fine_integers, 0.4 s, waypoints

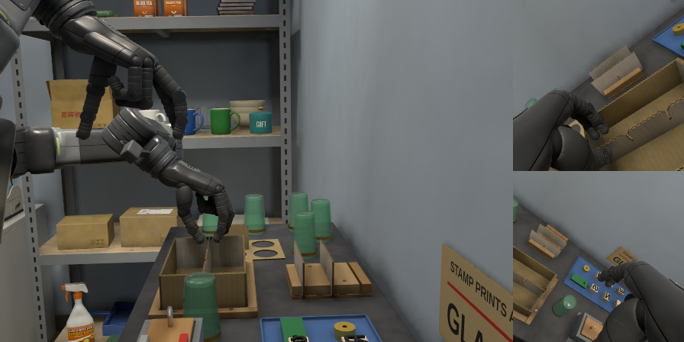R 410 -151 277, 0 0 -100, 100 0 0, 96, tips 15 -12 123, 23 106 124, 6 106 125, -10 40 66, -21 39 60. L 485 67 74, 14 -3 -99, -99 -3 -14, 15, tips 15 -31 124, 23 -62 125, 7 -62 125, -10 -42 59, -22 -41 52. Base. Camera 551 -802 328, 2 99 -16, 100 -3 -2
41046,-15070,27729,-22220,-22190,-25,9600,1506,-1230,12298,2321,10553,12429,610,10631,12533,-997,3992,6636,-2107,3895,5975,48526,6724,7435,-21895,21394,-1805,1540,1474,-3147,12443,2332,-6172,12549,650,-6203,12489,-994,-4224,5901,-2206,-4050,5244,0,0,0

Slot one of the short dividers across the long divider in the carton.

41026,-15082,27744,-22225,-22196,-16,9600,1492,-1200,12307,2261,10564,12424,545,10632,12533,-1013,4007,6651,-2081,3894,5976,53992,5730,11594,-21828,21527,-1541,1755,1484,-3020,12443,2350,-6259,12554,650,-6288,12493,-992,-3938,6477,-2154,-3875,5976,0,-25,0
